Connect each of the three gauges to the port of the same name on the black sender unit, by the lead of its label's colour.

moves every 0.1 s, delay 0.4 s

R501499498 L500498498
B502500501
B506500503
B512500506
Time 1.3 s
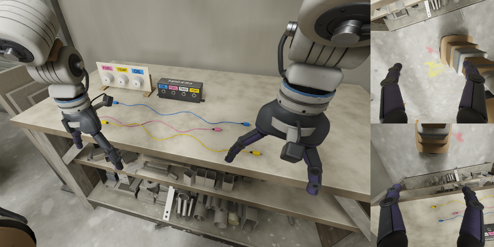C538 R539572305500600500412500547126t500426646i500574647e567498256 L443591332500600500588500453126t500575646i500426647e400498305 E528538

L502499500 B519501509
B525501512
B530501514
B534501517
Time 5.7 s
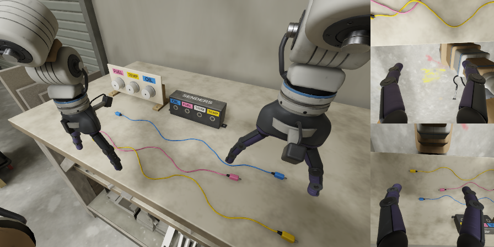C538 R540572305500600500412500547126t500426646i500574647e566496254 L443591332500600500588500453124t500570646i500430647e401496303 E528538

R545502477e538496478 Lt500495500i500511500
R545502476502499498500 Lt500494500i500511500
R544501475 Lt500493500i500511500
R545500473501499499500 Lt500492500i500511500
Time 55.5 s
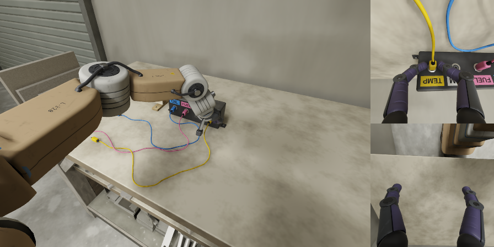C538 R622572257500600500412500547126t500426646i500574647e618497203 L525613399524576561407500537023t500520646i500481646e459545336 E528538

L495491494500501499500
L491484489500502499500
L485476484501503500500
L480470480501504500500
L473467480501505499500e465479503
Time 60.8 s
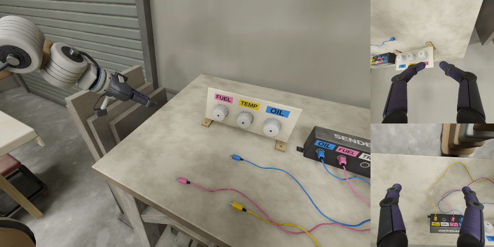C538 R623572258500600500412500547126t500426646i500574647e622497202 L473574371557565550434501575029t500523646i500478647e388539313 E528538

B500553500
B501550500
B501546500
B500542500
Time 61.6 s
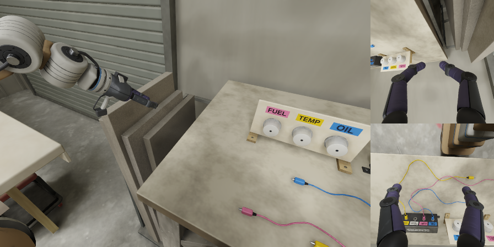C538 R623572258500600500412500547126t500426646i500574647e621497202 L473574371557565550434501575029t500523646i500478647e387539313 E528538

B500516500
B500512500
B500506500
hold
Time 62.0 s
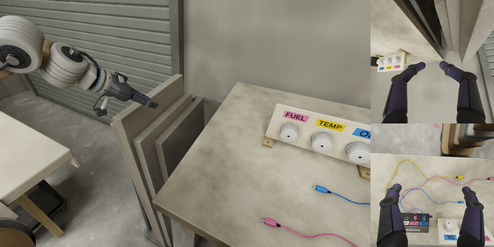C538 R623572258500600500412500547126t500426646i500574647e620497203 L473574371557565550434501575029t500523646i500478647e386539314 E528538

hold
hold
hold
hold
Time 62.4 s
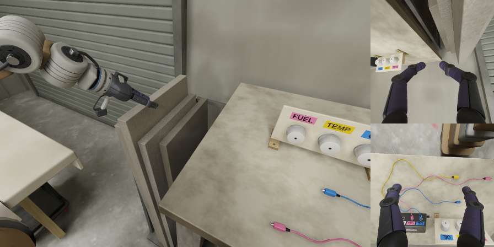C538 R623572258500600500412500547126t500426646i500574647e619497203 L473574371557565550434501575029t500523646i500478647e385539314 E528538

hold
hold
E499500
E484501
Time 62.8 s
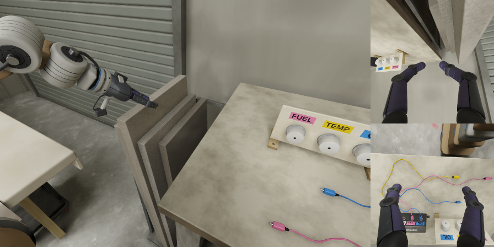C538 R622572258500600500412500547126t500426646i500574647e618497204 L473574371557565550434501575029t500523646i500478647e385539314 E528538

E455502
E421504
E394505
E383506
E390506
E416505
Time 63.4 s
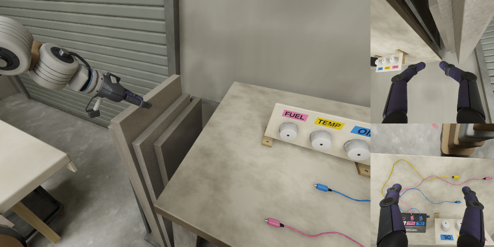C538 R621572265500600500409500542126t500426646i500574647e620497211 L464574369554565554429501570029t500523646i500478647e380539307 E525538

hold
hold
hold
hold
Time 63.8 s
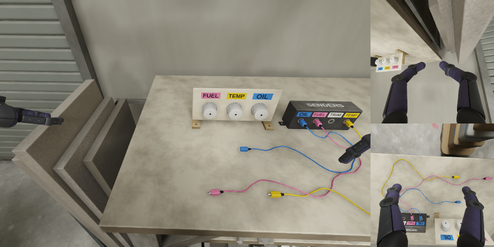C540 R593571315500600500400500497126t500426646i500574647e617497266 L407573339524565572405501532029t500523646i500478647e359539246 E498540

hold
hold
hold
R499501503501498500500t500509500i500491500
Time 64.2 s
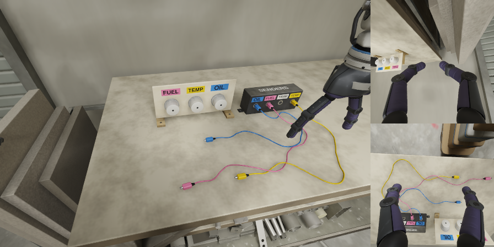C540 R578571330500600500402500481126t500426646i500574647e610497285 L391573322512565575401501516029t500523646i500478647e359538222 E489540

R497503508503496501500t500512500i500488500
R495505512504494501500t500511500i500489500
R494507515505492501500t500508499i500490499
R492508518506490502500t500506500i500489500
R490508519506489503500t500505500i500489500
R489508519506489503500t500506500i500488500
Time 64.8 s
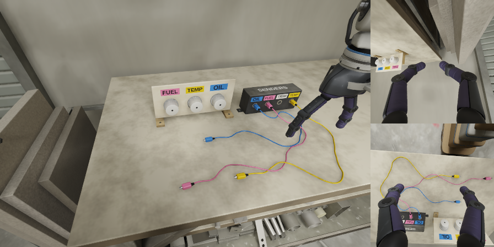C540 R577572332500600501403500477116t500433647i500566647e609497287 L390573322512565575401501515029t500523646i500478647e359538222 E489540

R489508518507489503500t500507500i500489500e501512511
R488508517507489503500t500508500i500489500e502513510
R487509517507488503500t500508500i500488500e502514511
R486508516507488504500t500508500i500488500e502515511
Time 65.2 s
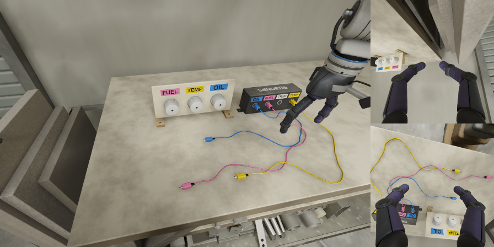C540 R574576340496600508407500464094t500443646i500553647e608499290 L390573322512565575401501515029t500523646i500478647e359538222 E489540

R485508515506488504500t500508500i500488500e502516511
R485508514506489504500t500508500i500490500e501516511
R484508514506489505500t500510500i500495500
R484508514505489505500t500512500i500496500
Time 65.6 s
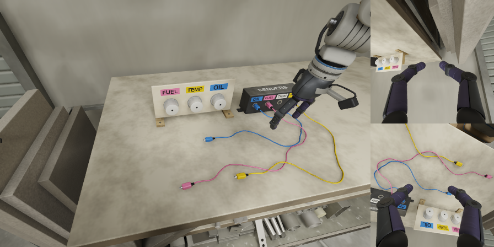C540 R568580348490598517414500448072t500452646i500540647e609504294 L390573322512565575401501515029t500523646i500478647e359538222 E489540

R483508513505488505500t500512500
R483508512505488505500t500507498i500486496
R482508511505489506500t500504500i500499500
R481508511505489506500
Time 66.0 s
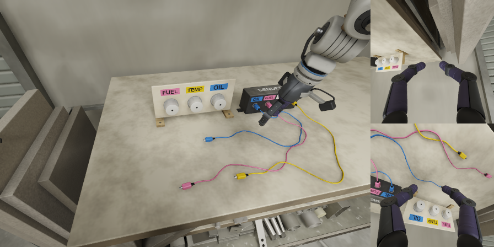C540 R560584355481596522425500434049t500462646i500528647e610510298 L390573322512565575401501515029t500523646i500478647e359538221 E489540

R481508511505488506500
R481507510504489506500
R480508509504489506500
R480508508504489506500
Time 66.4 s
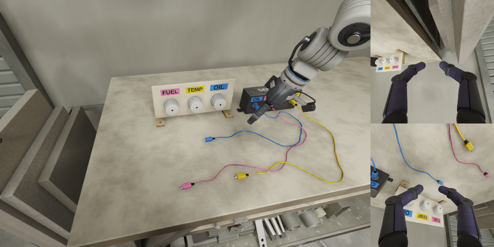C540 R552588361470592524437500422030t500473645i500520645e608514302 L390573322512565575401501515029t500523646i500478647e359538221 E489540

R480508507503488507500
R482509507503488507500
R483511506503489506500
R484513505502489506500
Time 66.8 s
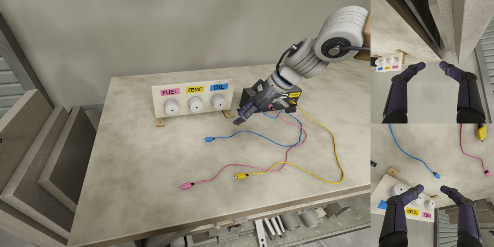C540 R543592366458588523452500412035t500474646i500525647e606519306 L390573321512565575401501515029t500523646i500478647e359538221 E489540

R486515504502490506500
R490516503502491506500
R493516502502492506500
R497515501501493505500
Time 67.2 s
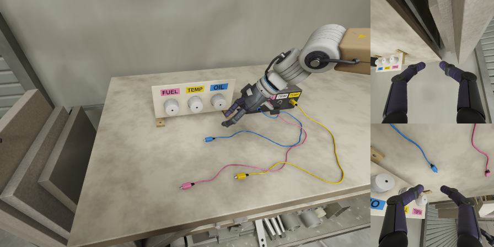C540 R534596370447583518468500405035t500474646i500525647e602524310 L390573321512565575401501515029t500523646i500478647e359538221 E489540

R499513500501495503500
R499511499501496502500
R500509499500497502500
hold
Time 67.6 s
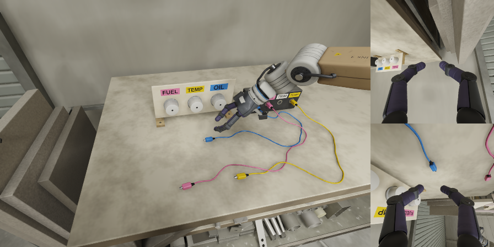C540 R529604371438577511482500402035t500474646i500525647e599531313 L390573321512565575401501515029t500523646i500478647e359538221 E489540

R501501499
hold
hold
hold
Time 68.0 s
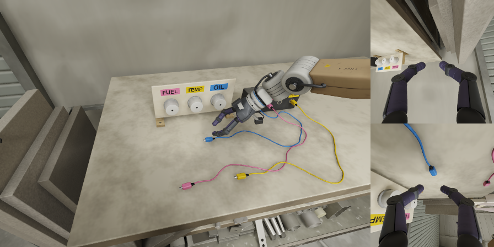C540 R528609372434575507489500401035t500474646i500525647e597536315 L390573321512565575401501515029t500523646i500478647e359538221 E489540

hold
hold
R502497498
hold
R501498498
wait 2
R497507499
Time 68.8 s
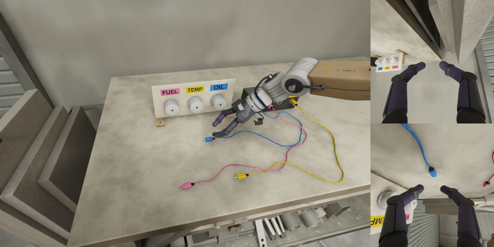C540 R528609371434575507489500401035t500474646i500525647e597536315 L390573321512565575401501515029t500523646i500478647e359538221 E489540

R494514499
R493517499
R494517499
R496514499
R499512499501500501500
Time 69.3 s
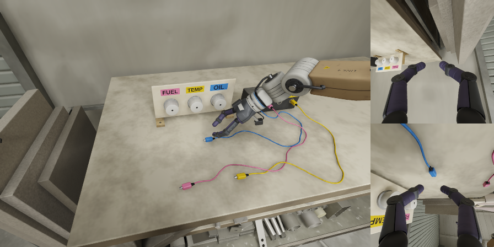C540 R528610371434575507489500401035t500474646i500525647e597537315 L390573321512565575401501515029t500523646i500478647e359538221 E489540

R500510499
R501508498
R501504499
hold
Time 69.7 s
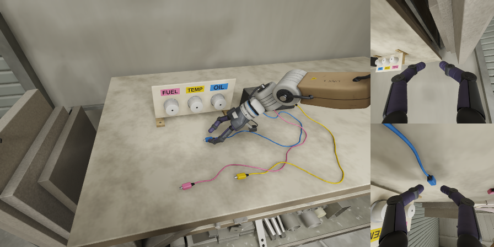C540 R525618371434575507489500401035t500474646i500525647e594542316 L390573321512565575401501515029t500523646i500478647e359538221 E489540

hold
hold
Rt500506500i500495500
hold
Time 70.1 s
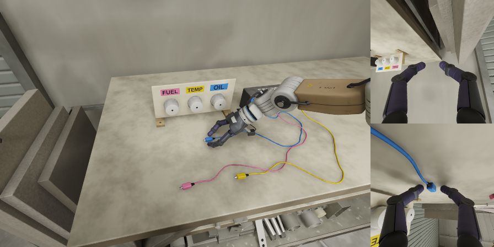C540 R525622372433574508489500401035t500474646i500525647e594544316 L390573321512565575401501515029t500523646i500478647e359538221 E489540

Rt500506500i500494500
R501500499t500506500i500494500
Rt500506500i500494500
Rt500506500i500494500
Rt500506500i500494500
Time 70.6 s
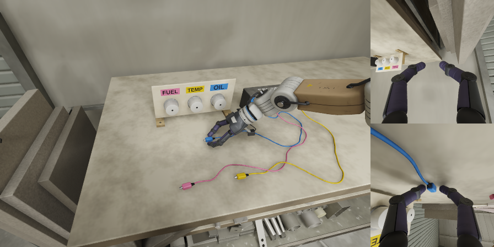C540 R525622372433574508489500401027t500479646i500522647e594544317 L390573321512565575401501515029t500523646i500478647e359538221 E489540

Rt500506500i500494500
Rt500506497i500490496
Rt500518490i500471485
Rt500528482i500456470
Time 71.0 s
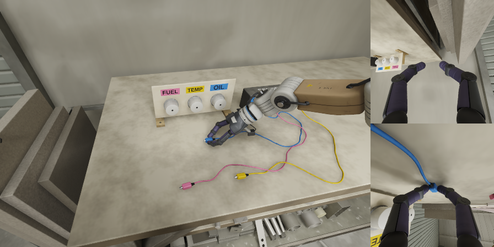C540 R525622372433574507489500401016t500486646i500518647e594545317 L390573321512565575401501515029t500523646i500478647e359538221 E489540

Rt500530480i500454466
Rt500529481i500454467
hold
Rt500528482
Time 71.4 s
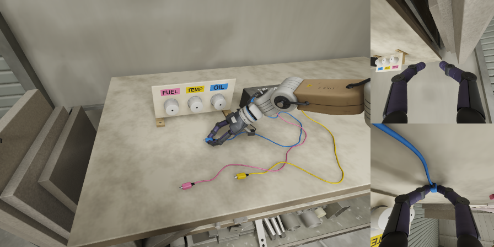C540 R525622372433574507489500401009t500490645i500516647e594545317 L390573322512565575401501515029t500523646i500478647e359538221 E489540

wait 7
R501489499500503500500
R501477499500506500500e507483497
R500467501500509500500t500523487i500459474e510479496
R499464503500513500500t500518491i500466481e511480494
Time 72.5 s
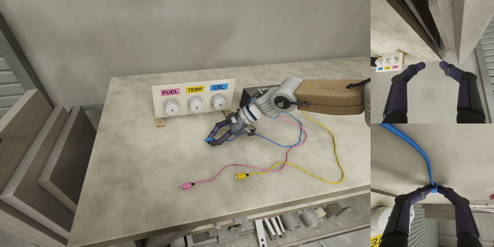C540 R525622372433574508489500401008t500491644i500515646e594545317 L390573321512565575401501515029t500523646i500478647e359538221 E489540

R500469506500516500500t500512495i500474488
R500476508500517500500t500511495i500475488
R501485510500518500500
R501490511500518501500
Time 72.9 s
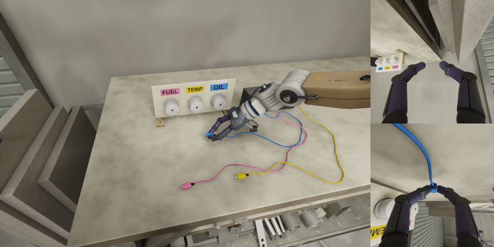C540 R525614372434574513480500402008t500491644i500515646e597539315 L390573321512565575401501515029t500523646i500478647e359538221 E489540

R503494509500518501500
R505496508500518500500
R506496506501518500500
R508496505501518500500
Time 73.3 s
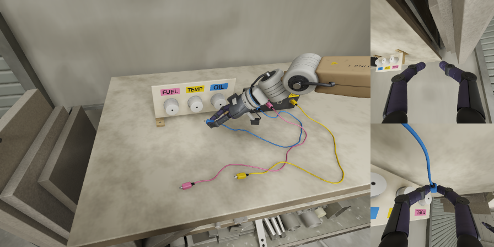C540 R525604376439574527459500409009t500489645i500515646e600533313 L390573321512565575401501515029t500523646i500478647e359538221 E489540

R511496503500518500500
R512496501500518500500
R514496500500518500500
R516496499500518500500
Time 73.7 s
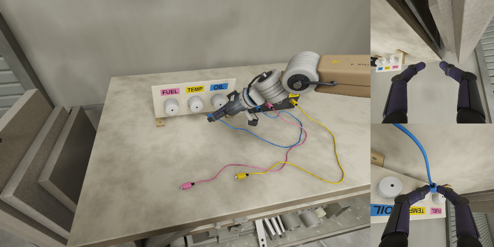C540 R526602381450574545434500425010t500489645i500515646e601533313 L390573321512565575401501515029t500523646i500478647e359538221 E489540

R517497499501518500500
R516499500501518500500e492495503
R514503503500517500500
R511506507500516500500
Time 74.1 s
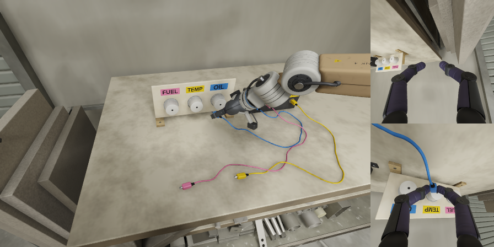C540 R532601382463574557416500446010t500489645i500515646e601532312 L390573321512565575401501515029t500523646i500478647e359538221 E489540

R507509511500514500500
R503510513500512500500
R501509512500508499500
R500507509500506499500
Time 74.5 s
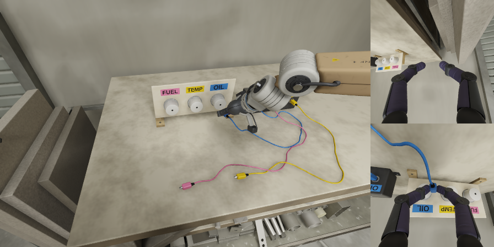C540 R539601384480573565405500470010t500489645i500515646e599531313 L390573321512565575401501515029t500523646i500478647e359538221 E489540

R500503505
hold
R501499499
hold
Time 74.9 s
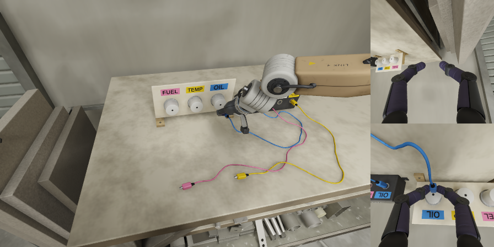C540 R541606389491574567401500487010t500489645i500515646e592533316 L390573321512565575401501515029t500523646i500478647e359538221 E489540

hold
R500497505500501501500
R498495511499502501500
R498494511499502501500
R499495508
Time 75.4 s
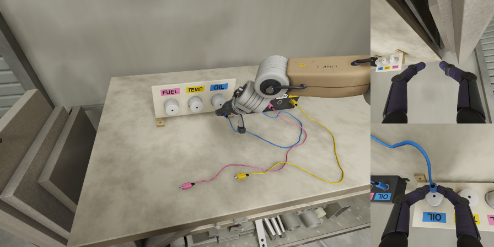C540 R540607391494574567401501489010t500489645i500515646e589534317 L390573321512565575401501515029t500523646i500478647e359538221 E489540

R499497507
R500498506
R500498505
R500498504
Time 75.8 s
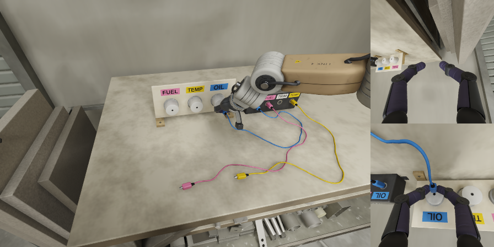C540 R540606394494574567400500491010t500489645i500515646e586534318 L390573321512565575401501515029t500523646i500478647e359538221 E489540

R500499503
R500499503
R500500504
R500500505t500517492i500472485
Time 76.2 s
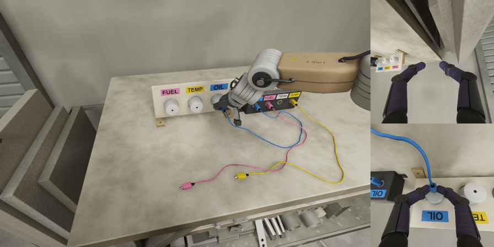C540 R539605398494574567400500492010t500489645i500515646e584534318 L390573321512565575401501515029t500523646i500478647e359538221 E489540

R500499506t500521490i500468482
R500499506t500524487i500464478
R500499507500501500500t500526485i500460474
R500499506t500529482i500457470
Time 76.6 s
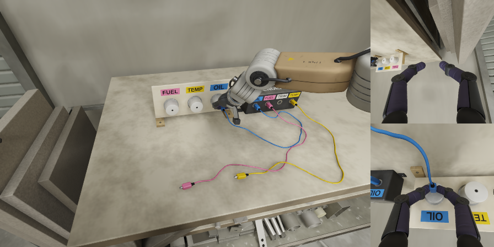C540 R538605399494574567400500492009t500489645i500515646e583535319 L390573321512565575401501515029t500523646i500478647e359538222 E489540

R500499506t500530482i500455468
hold
Rt500530481i500456469
hold
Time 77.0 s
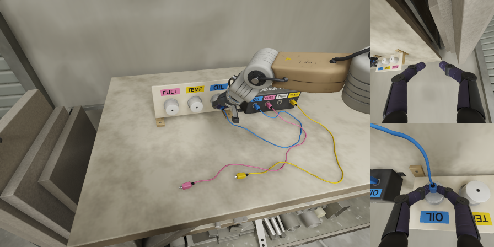C540 R538605401495575566400500492008t500489645i500514646e581535320 L390573322512565575401501515029t500523646i500478647e359538222 E489540

hold
R500499506
R499499508
hold
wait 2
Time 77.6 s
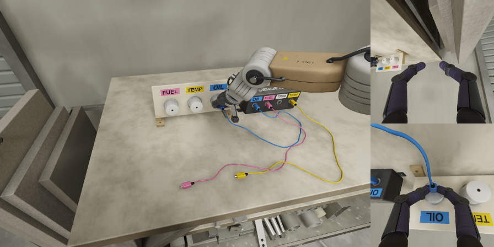C540 R538605402495575566400500492008t500490644i500514645e580536321 L390573322512565575401501515029t500523646i500478647e359538223 E489540

R501500502
R502500497
R502500496
Re499497500
hold
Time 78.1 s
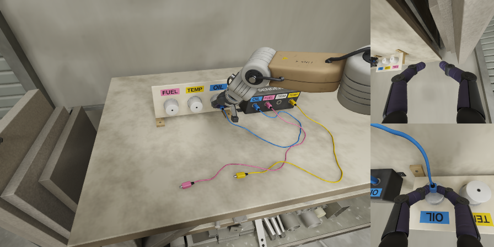C540 R538605402495575566400500492008t500490644i500514645e579536321 L390573322512565575401501515029t500523646i500478647e359538223 E489540

hold
hold
Rt500523487i500464479
Rt500508496i500486495
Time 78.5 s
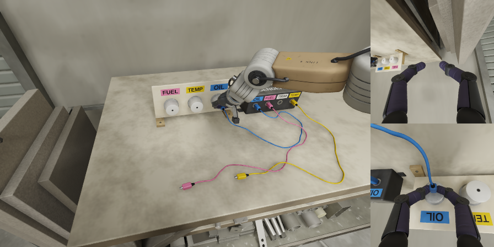C540 R538605400495574567400500492008t500490644i500514645e581535319 L390573322512565575401501515029t500523646i500478647e359538221 E489540

Rt500499500i500501500
Rt500497500i500503500
Rt500496500i500505500
Rt500487500i500511500
Rt500487501
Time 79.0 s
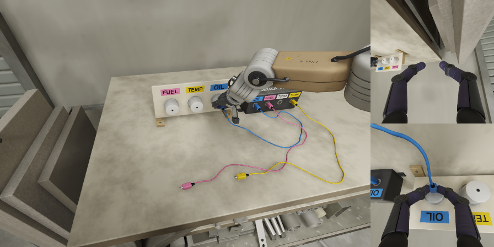C540 R538605400495574567400500492010t500489645i500515646e581534319 L390573321512565575401501515029t500523646i500478647e359538221 E489540

R501498499t500491501i500505500
hold
hold
hold
